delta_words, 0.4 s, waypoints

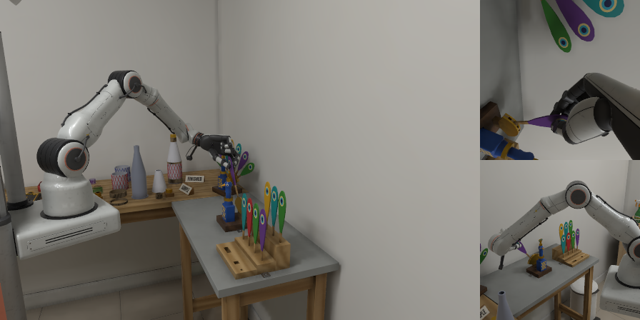R -44 355 1428, 40 40 -82, 90 -1 43, 0, tips 21 57 176, 33 77 178, 9 76 178, -14 61 79, -31 59 72. Base. Camera 578, 0 23 97, 100 0 0

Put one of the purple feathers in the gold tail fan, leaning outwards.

R right 4 down 10 near 6 tipnear 1 ccw 1 tipleft 2 open 1t502517494i499492497m499491496r500500500l501500500 B500500500
